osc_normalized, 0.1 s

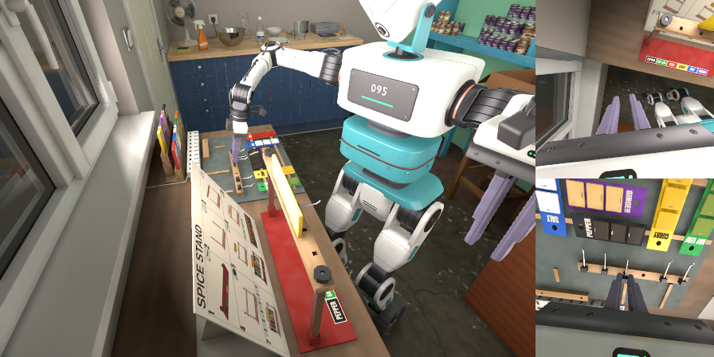R 378 -419 65, 19 -9 -98, 43 90 0, 13. L 425 388 342, 1 1 -100, -7 -100 -1, 24. Base. Camera 826 418 664, -47 -65 -60, -80 60 -3

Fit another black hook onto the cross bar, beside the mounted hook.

[0.023, 0.066, 0.139, 0.000, 0.000, 0.000, 1.00, 0.000, 0.000, 0.000, 0.000, 0.000, 0.000, 0.62, 0.000, 0.000, 0.000]
